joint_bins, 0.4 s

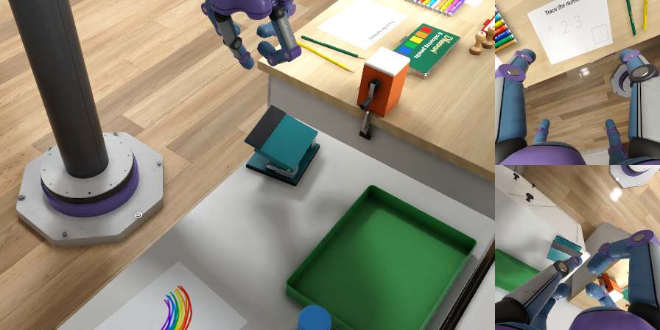R joints 45 15 72 86 -164 9, 684 -395 180, 0 0 -100, 49 87 0, 15, tips 0 0 179, 34 0 132, 0 34 132, -34 0 132. L joints 49 0 55 48 -131 138, 736 258 92, 0 0 -100, 0 -100 0, 195, tips 0 110 179, 110 0 179, 0 -110 179, -110 0 179. Camera 882 -1129 720, -18 67 -72, 96 27 1

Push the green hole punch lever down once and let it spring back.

done
